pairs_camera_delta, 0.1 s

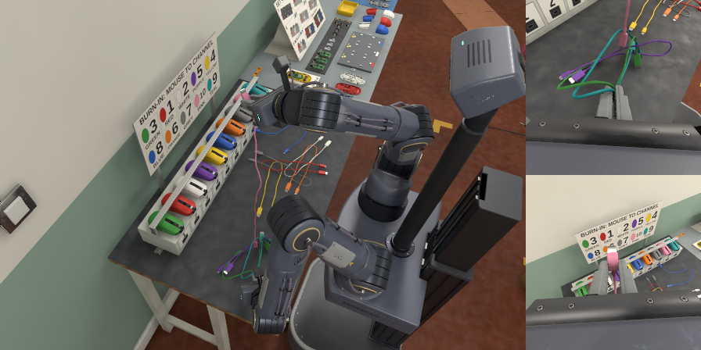R -28 -166 892, -59 -21 78, 75 -52 42, 15. L -18 297 1170, -14 -24 96, 99 -12 12, 3. Base. Camera 1187, 2 -61 -79

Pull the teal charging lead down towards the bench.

R: position x=+0 y=-11 z=+5 rotation rx=+0.0 ry=+2.2 rz=+2.7 grip=-15 | L: position x=-4 y=+23 z=+8 rotation rx=-1.5 ry=+1.3 rz=+1.5 grip=-3 | base forward=+0 left=+0 turn_left=+0.0
